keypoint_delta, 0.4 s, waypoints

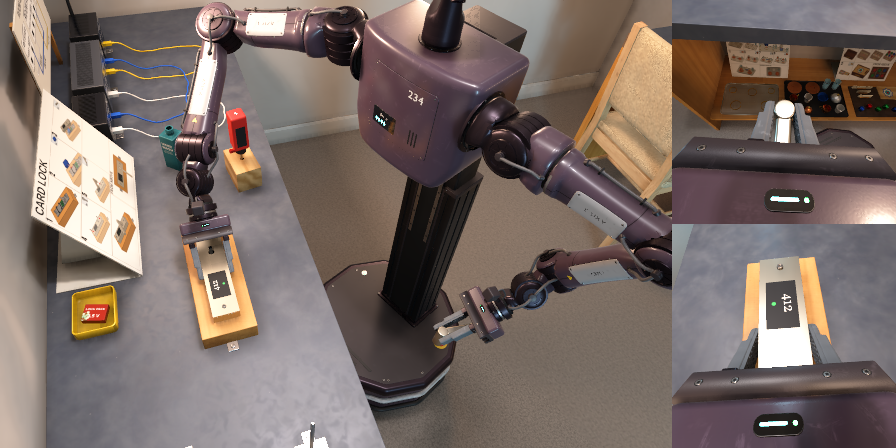R -221 1002 689, 25 64 -73, -94 0 -33, 58. L 295 1036 563, -79 57 -21, -25 0 97, 23. Base. Camera 1066, 4 77 64, 100 -5 0

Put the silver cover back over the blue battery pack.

R501501499515502508481502496 L501500500506500477494500521 B501500501
